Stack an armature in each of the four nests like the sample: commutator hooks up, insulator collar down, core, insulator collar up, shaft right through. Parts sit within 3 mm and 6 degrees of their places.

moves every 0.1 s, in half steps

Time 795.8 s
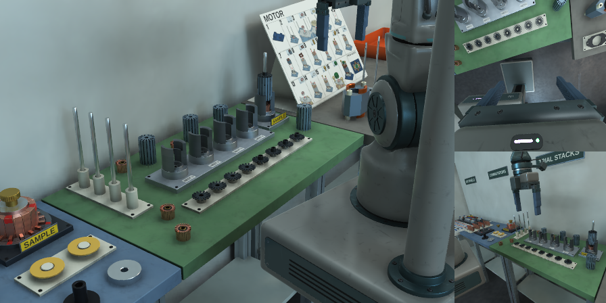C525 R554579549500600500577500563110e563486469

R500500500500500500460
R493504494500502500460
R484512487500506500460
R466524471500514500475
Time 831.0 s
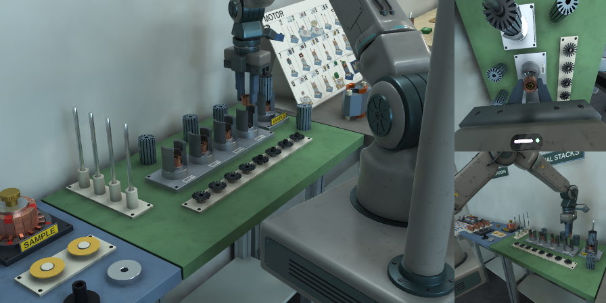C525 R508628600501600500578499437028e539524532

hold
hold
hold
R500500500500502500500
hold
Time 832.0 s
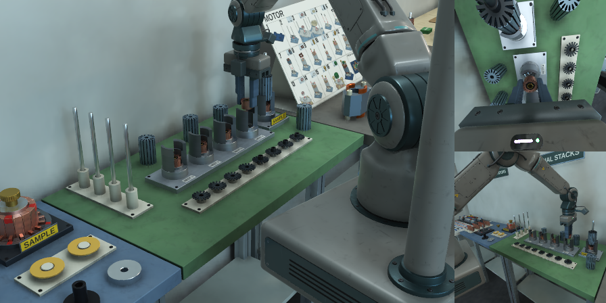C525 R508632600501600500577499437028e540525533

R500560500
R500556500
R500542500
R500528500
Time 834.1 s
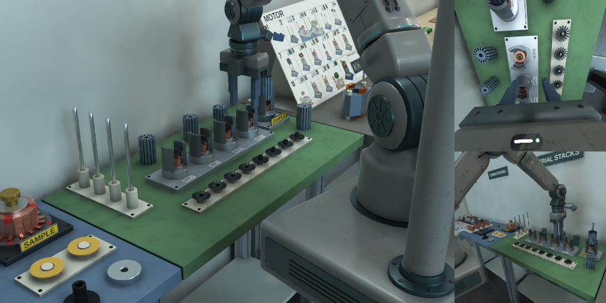C525 R505626584501600501581500441050e539515524

R480518387500490500500
R484524390500490500500
R482528390497490499500
R483534392497490499500
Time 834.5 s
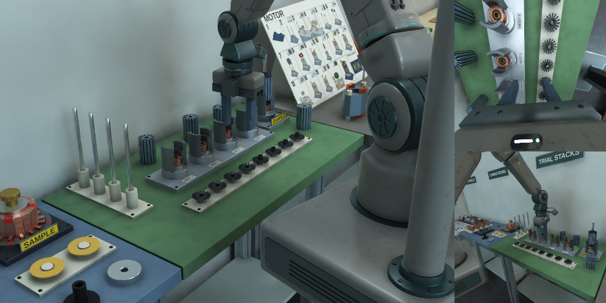C525 R500631561501600501585500447050e537508515

R483538392498492501500
R484544400500492500500
R486552410500492500500
R489552433500492500500
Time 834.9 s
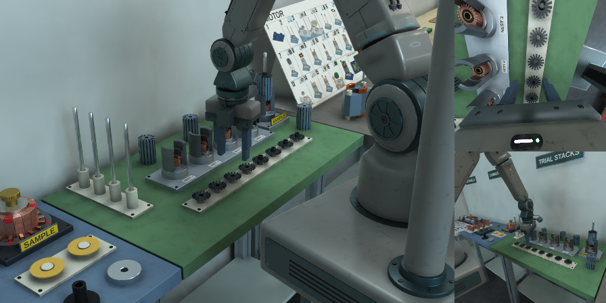C525 R497641542501600501588500452050e531507510

R494544461
R498528486
hold
hold
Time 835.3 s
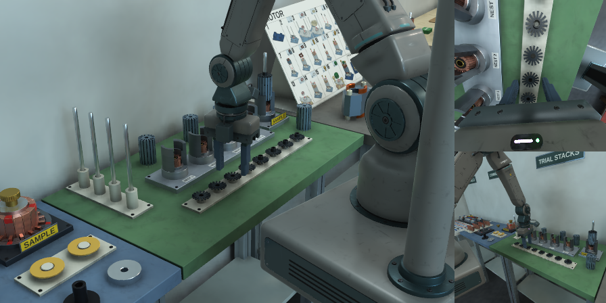C525 R496646539500600501588500453050e527509510

hold
R500500500
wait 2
R500508500
R500518500500498500500
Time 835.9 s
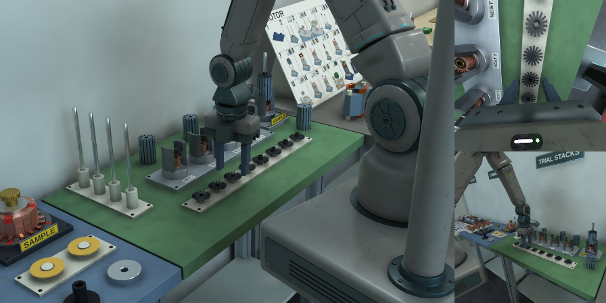C525 R496646539500600501588500453050e526510511

R500522500
R500520500
R500512500
hold
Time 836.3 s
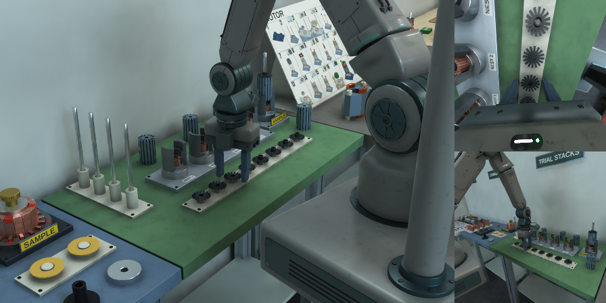C525 R496650539500600501589500454050e524512512

R500500500
R500500500500500500483
hold
hold
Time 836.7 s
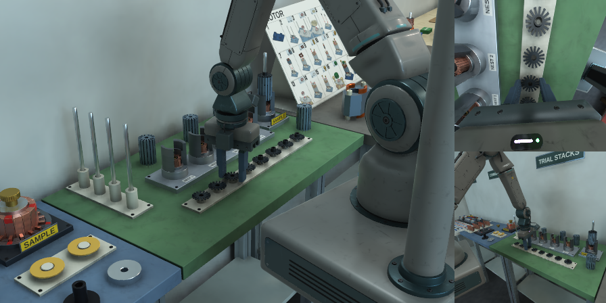C525 R496650539500600501589500454038e524512513

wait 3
R500488500
R500472500
R497444503
R490426513
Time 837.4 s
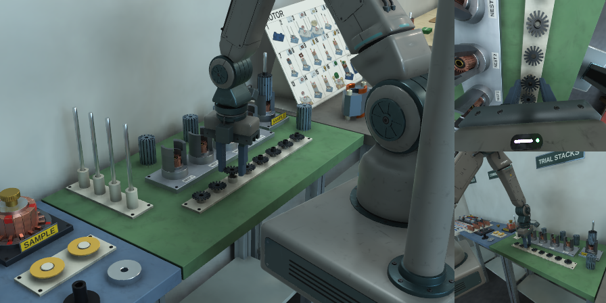C525 R496645539500600501589500454038e527509510

R475420534e537472484
R461428556
R451444573
R444460578
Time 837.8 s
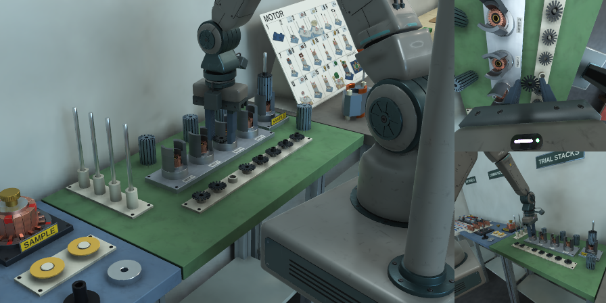C525 R489630549501600501589500454038e532506509

R444478578
R448492572500500500500
R465506550
R480514526
